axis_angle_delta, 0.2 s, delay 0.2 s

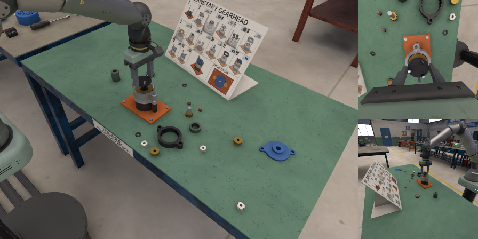R 518 -229 954, 0 0 -100, -100 1 0, 57. Base. Camera 12 -798 1509, 55 44 -71, 64 -77 3

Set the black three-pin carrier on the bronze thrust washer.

position: 0.0 -0.1 -0.3; gripper: 4.2
base: 0.0 0.0 0.0
